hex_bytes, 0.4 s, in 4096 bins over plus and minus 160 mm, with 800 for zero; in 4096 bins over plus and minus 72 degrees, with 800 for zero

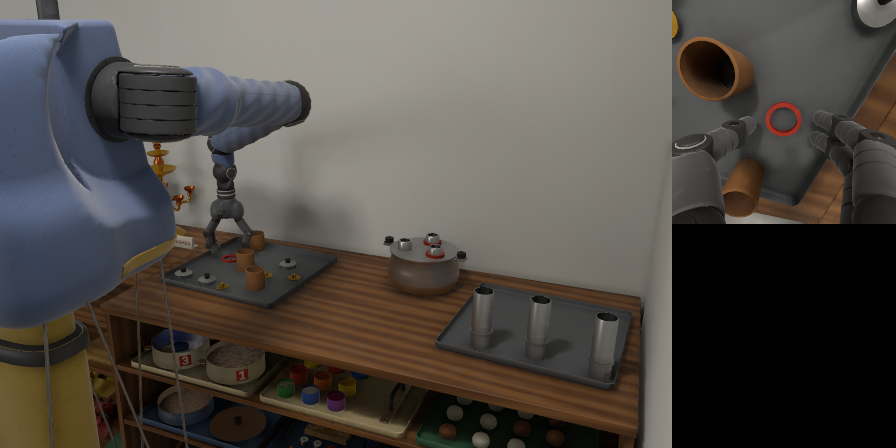R -359 776 2029, 0 100 0, -98 0 18, 74, tips 0 -49 177, 15 48 178, -15 47 178. Base. Camera 823, 0 32 95, 100 1 0

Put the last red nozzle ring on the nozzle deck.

805805876800800800846800800800800800800800800800800800800
